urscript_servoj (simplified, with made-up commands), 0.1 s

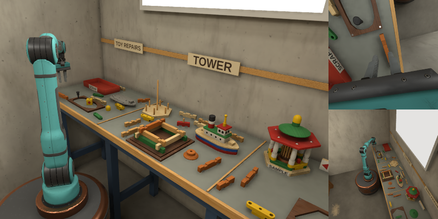R joints -84 4 98 0 78 -28, 129 630 133, 0 -1 -100, -92 -38 0, 26. Base. Camera 155 -1129 636, 36 85 -40, 93 -38 4
servoj([-1.4652, 0.0696, 1.7142, -0.0050, 1.3614, -0.4947])
rq_move(195)
set_base([0.000, 0.000, 0.0000])

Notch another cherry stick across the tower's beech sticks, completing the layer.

servoj([-1.4993, 0.1357, 1.7002, -0.0046, 1.3093, -0.5389])
